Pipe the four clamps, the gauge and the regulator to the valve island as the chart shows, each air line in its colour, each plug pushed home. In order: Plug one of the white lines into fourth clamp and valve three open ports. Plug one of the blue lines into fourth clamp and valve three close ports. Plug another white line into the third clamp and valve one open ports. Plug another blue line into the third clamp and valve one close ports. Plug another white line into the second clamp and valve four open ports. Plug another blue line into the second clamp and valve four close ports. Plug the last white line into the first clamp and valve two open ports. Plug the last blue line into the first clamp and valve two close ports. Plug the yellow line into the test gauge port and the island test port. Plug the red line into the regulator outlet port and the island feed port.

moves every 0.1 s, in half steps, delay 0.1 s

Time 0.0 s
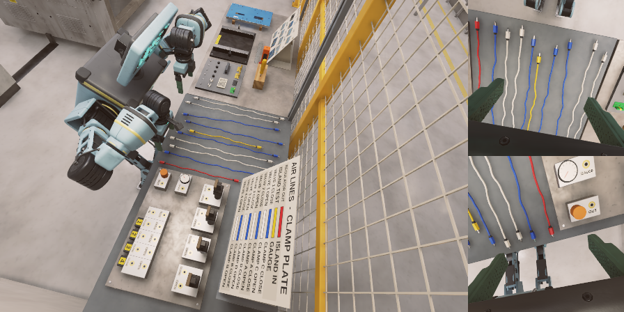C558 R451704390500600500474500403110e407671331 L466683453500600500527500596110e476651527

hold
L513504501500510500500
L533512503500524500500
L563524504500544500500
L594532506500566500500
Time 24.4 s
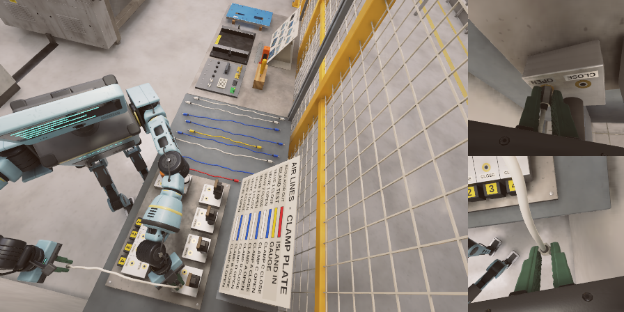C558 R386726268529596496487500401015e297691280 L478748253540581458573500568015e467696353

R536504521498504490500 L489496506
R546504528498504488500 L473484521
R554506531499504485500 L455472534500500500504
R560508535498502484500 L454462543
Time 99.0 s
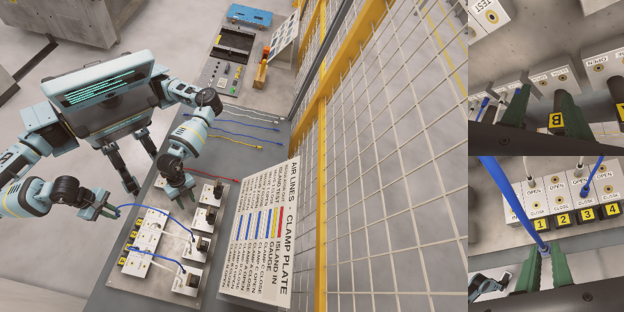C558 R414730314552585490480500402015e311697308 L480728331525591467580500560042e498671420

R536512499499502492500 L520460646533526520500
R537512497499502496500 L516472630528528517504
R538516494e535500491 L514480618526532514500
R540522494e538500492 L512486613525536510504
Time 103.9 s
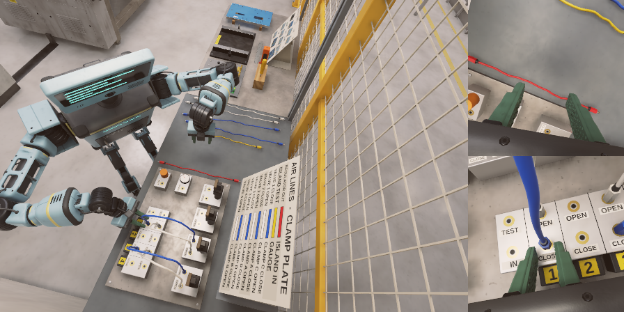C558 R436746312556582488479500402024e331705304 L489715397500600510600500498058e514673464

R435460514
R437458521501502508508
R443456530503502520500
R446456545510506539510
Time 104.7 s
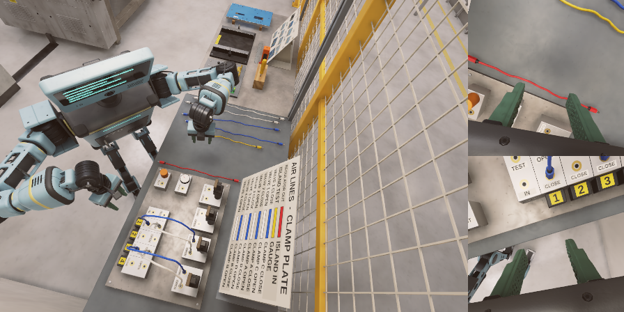C558 R412728329513599496470500405053e331689305 L489715397500600510600500498058e514673464

R477470547516510549500e568450515
R485482529509506531500e539462513
R494492513503502514500
hold
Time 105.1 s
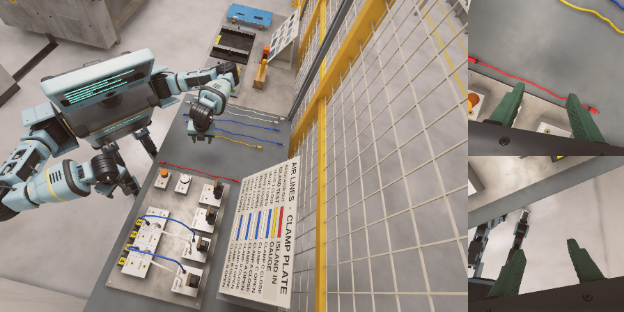C558 R408722338483598506464500407057e346679307 L489715397500600510600500498058e514673464

hold
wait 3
R499502498
hold
hold
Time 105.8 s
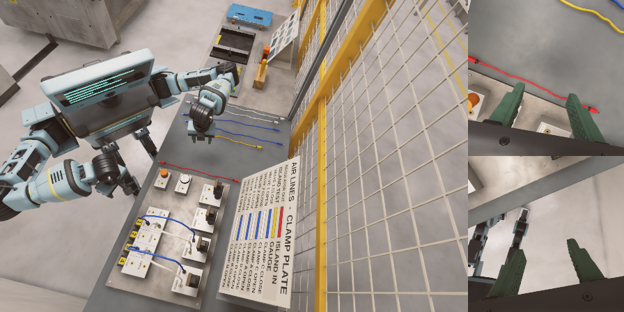C558 R408723338482598506464500407057e347679307 L489715397500600510600500498058e514673464

hold
B500500502
B501502508
B502503518
B502505528
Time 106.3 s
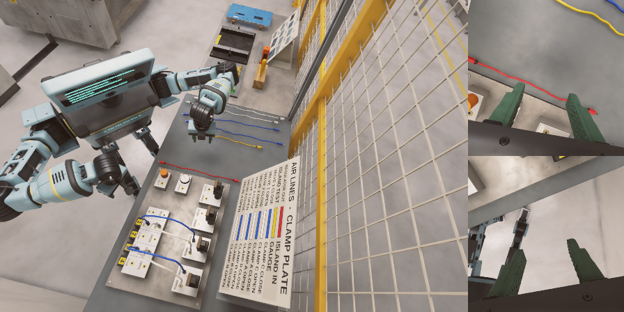C558 R410723338482598506466500406057e348679307 L490715398500600510600500500058e515673465

B503507536
B504509545
R501500502 B504510553
B505511560
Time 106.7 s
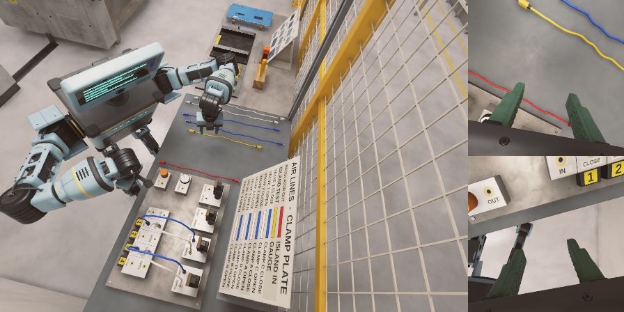C558 R425723344481598504477500403057e365679306 L498715413499600510599500512058e514673480

B505512565
B506513571
B506514576
B506515579
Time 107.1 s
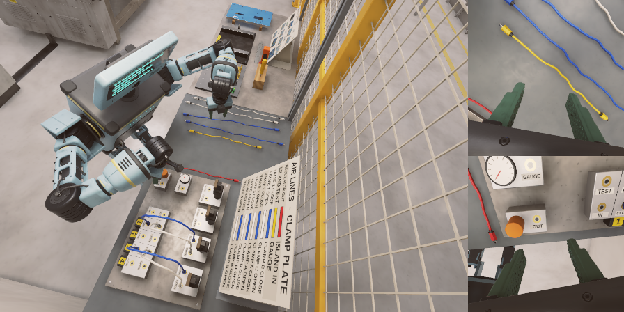C558 R449723358481598500497500400057e396679308 L506715440497600509595500531058e509673508

B506516581
B506516582
B506516583
B506515581
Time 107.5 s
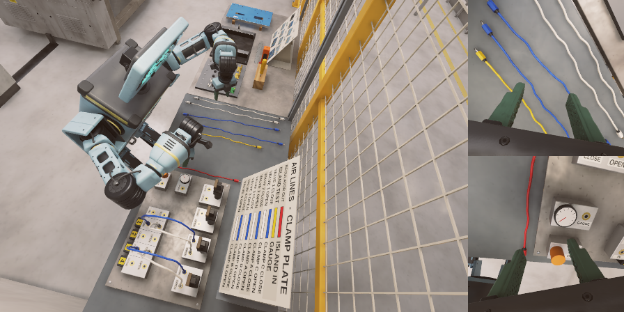C558 R474723381481598495521500402057e435679319 L510715474495600508585500553058e496673541

B506515578
B506514575
B506513571
B505512565
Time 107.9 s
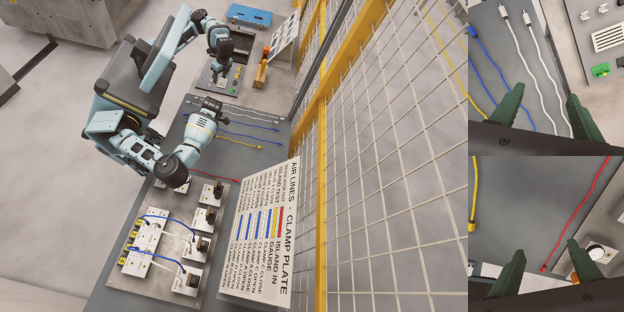C558 R491723407483598491543499410057e468679339 L505715507493600507570500571058e476673569

B505511559
B504510552
B504509545
B503507536
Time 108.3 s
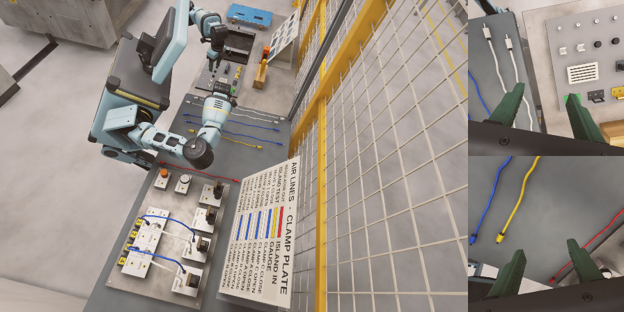C558 R500723429485598488558499418057e490679359 L496715529492600505557500582058e456673586

B502505527
B501503517
B501501508
hold
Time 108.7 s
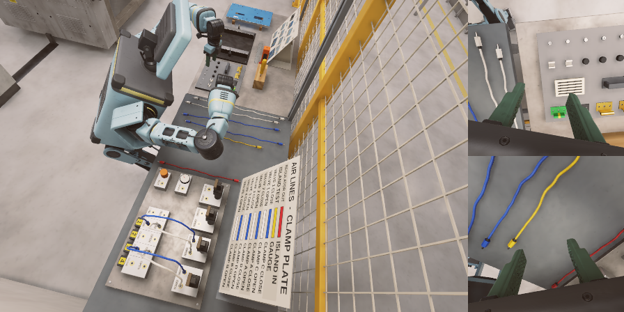C558 R502723439486598487564499423057e499679370 L492715538492600505551500586058e446673593

hold
hold
hold
R515504507495480504500e503484518 L493506494501496504500
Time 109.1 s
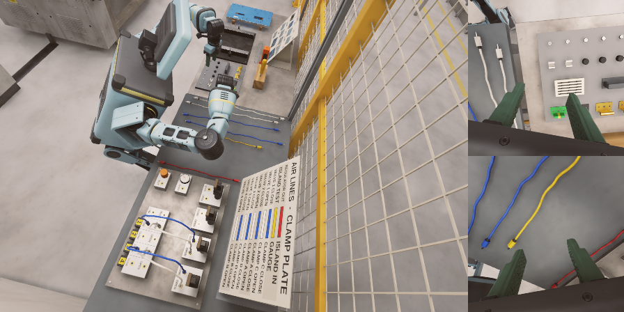C558 R503723438486598488564499423057e499679370 L492715538492600505551500586058e446673593

R536508512491458510500e506468545 L487512483505494509500
R557512522485438512500e507454570 L480520475507490514500
R572514527481424511500e506452592 L473524467509486518500
R579516530476414511500e505458605 L470526464510486520500
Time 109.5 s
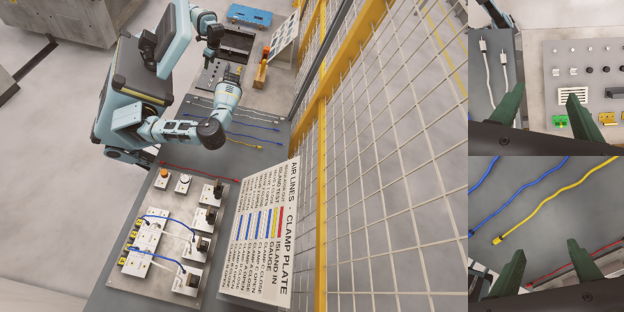C558 R512725442486596475586500449057e500673378 L488718534484598508546500589058e449673591

R582516531473412508500e505480600 L469526462508486521500
R585518533473412502500e499484594 L470528460508486521500
R587522534473410497500e497492584 L468532459508484523500
R592520534474410493500e496498565 L464534456507484525500
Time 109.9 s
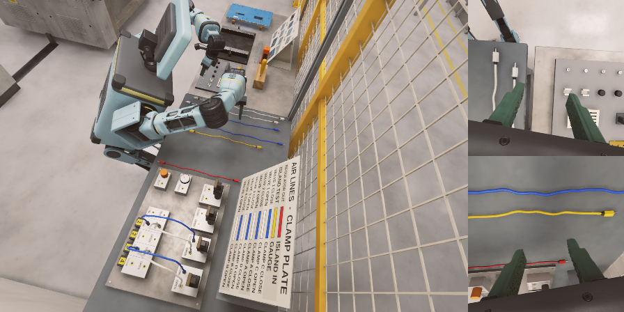C558 R530729448505588454599500511057e502668400 L482724526468594513536500593058e456672585

R597522537475412490500e500510547 L464536454508484527500
R602526539477416485500e506522528 L463540452507484531500
R605530542480422482500 L462544448507486531500
R612536544485434482500 L463544452507490530500
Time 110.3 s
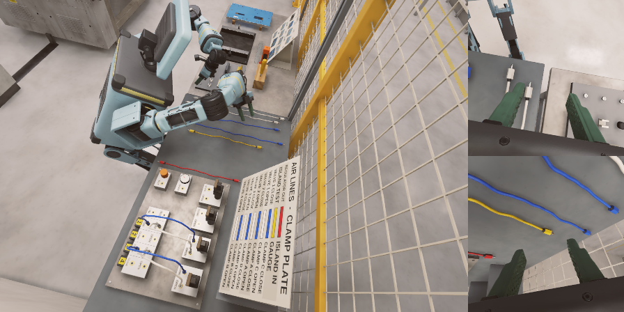C558 R551734455543578453574500568057e502670411 L473732516447584513525500597058e465675578

R617540546487446481500 L465544458506494528500
R625544550490452480500e509552537 L471544462504496528500
R626546551493456481500 L474546465503498526500
R618544548494460483500 L476546469503500525500
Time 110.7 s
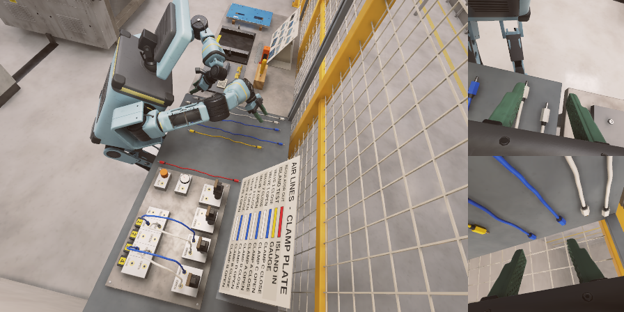C558 R577742464568566468543501590057e504679417 L466742507430570515521500598058e474683569

R603542543496466484500 L479542472504500522500
R576532532500474487500e503568525 L483532478504500518500
R551522522501484491500e499554515 L489522487502500512500
R525512510500492496500e500528511 L495510493e505506492
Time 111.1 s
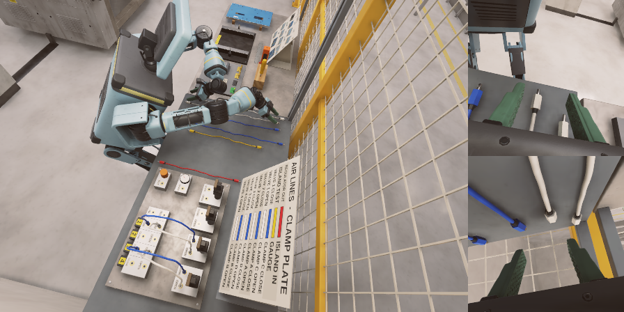C558 R596750471579558481523501597057e505694425 L462750502421559517521500598058e480692562

R508508505 L497504499
hold
hold
hold
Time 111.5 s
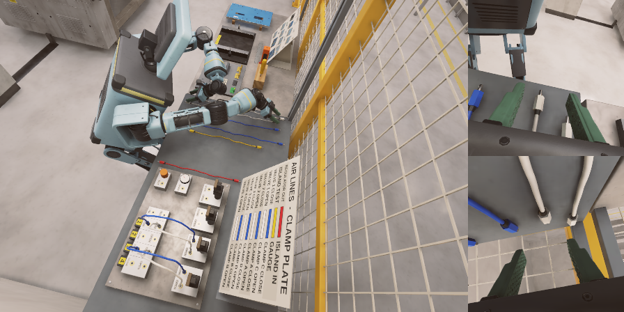C558 R598751472580557483521501598057e505698427 L461751501420558517521500598058e480693561

hold
hold
L501500497
hold
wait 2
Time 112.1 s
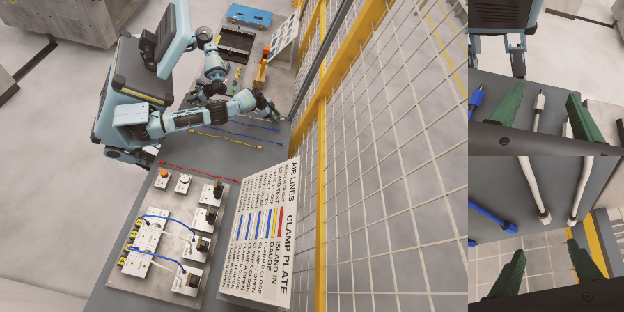C558 R599751472580557483521500598057e505698427 L462751501420558517521500598058e480693561

R495514508502498499470 L495514498501498502470
R491528516 L490528495501496502500
R492536514 L492536496
R498534505 L496536500500498500500
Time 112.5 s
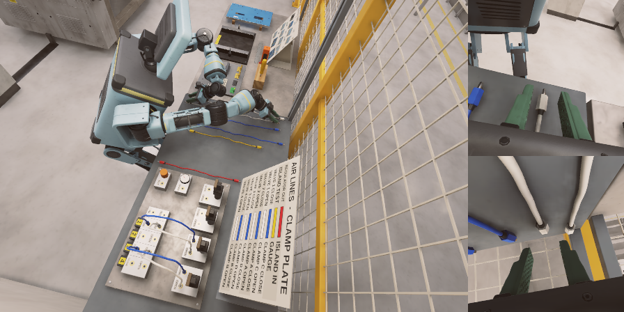C558 R597755474580557484520500598030e505700428 L460755500419557516519500598028e481695560

R499532498 L498532501
R500528500 L500528500
R500520500 L500520500
R500514500500498500473 L500514500500500500472
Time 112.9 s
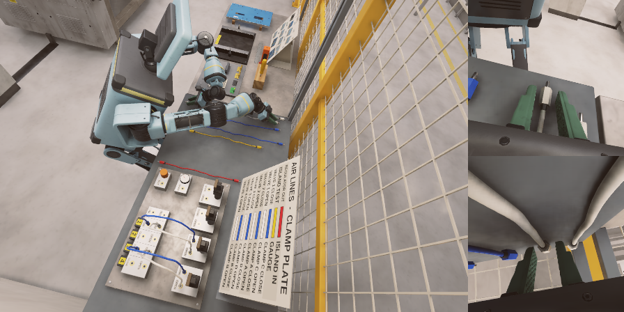C558 R597761474580557484520500598027e504704429 L460761500419557515518500598028e481699560

R500508500
L501510502
R499508496499502503500
hold
hold
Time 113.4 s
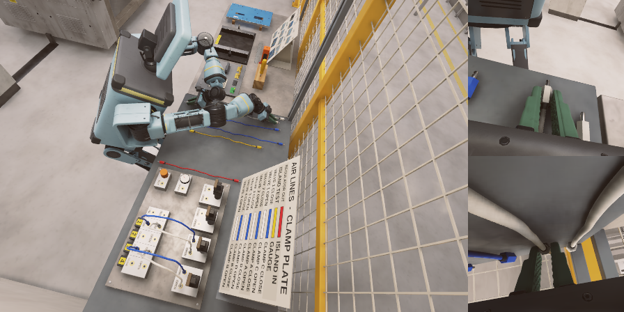C558 R597761475581557485519499598015e504705430 L460761500419556515518500598015e481700560

R499498492500504504500 L500498506500502496500
R496484484500506506500 L502482512500504494500e496474506
R493462475500512506500 L503458518500506494500
R487444466501516508500 L504442522499508492500
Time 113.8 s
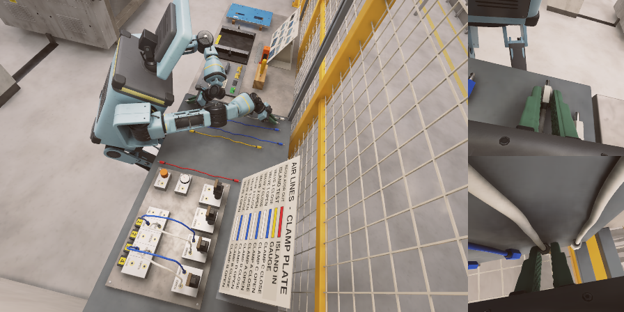C558 R597759473579559482522500597015e504704428 L460759502421559517520500598014e481698560

R478440453502524512500 L507436531498512488500
R470436436506532515500e508442463 L516430543494516485500
R450430412510546522500 L531424561492522477500
R430424392515560529500 L544418573491528469500
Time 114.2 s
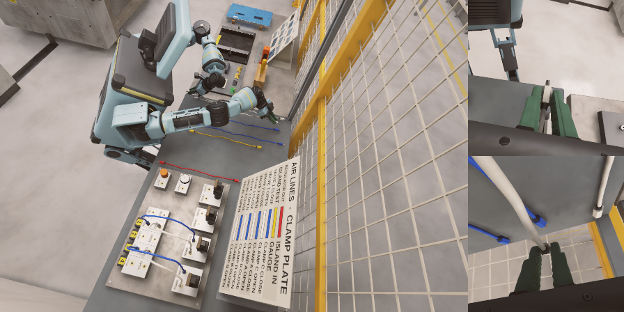C558 R591746461568567470541499591015e506693422 L463745510429567522530501595014e477688566

R414424383520568531500e500434419 L552418577487532466500e439418544
R405428382524570530500e494438410 L557422573486536467500e436422541
R398432391527572526500e489450402 L561426561484536468500e444450538
R394436405532574522500e484460395 L567432548481536466500e453474534
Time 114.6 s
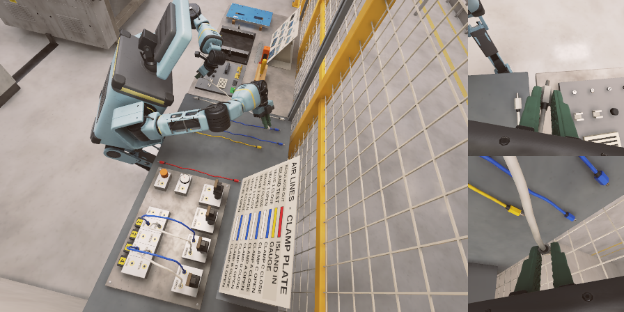C558 R572730438534584457579499562015e506679404 L475728525454584528552500586014e465672577

R382444418535576519500e476468383 L581438534477536468500e465486526
R369448429538578516500e465476370 L591444522476538469500e478494515
R361452443540576509500e452484366 L598448511474536471500e492500507
R366458456537572503500e443492370 L599456502473534474500e501504502
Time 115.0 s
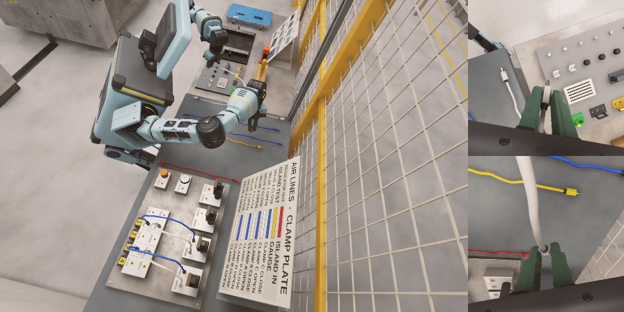C558 R546718422504596472599499511015e500672379 L493714531481596520573500568014e457668582

R381468474534564500500e443498391 L586468491475532477500
R400480488531556497500e446504411 L573480484476528481500
R412486499526550495500 L564486476477524483500
R422488503523546494500 L556488473480522486500
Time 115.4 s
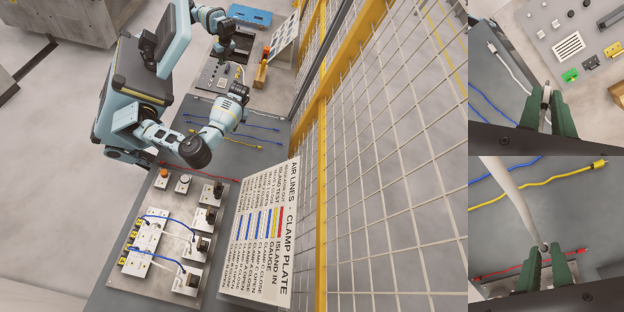C558 R522712417499600496594500467015e488671355 L510708529498600503586500551014e458670582

R439492503517536494500 L542492476486516490500
R460494502513524495500 L527496481489510493500
R480498503508512497500 L514500491492506496500
hold
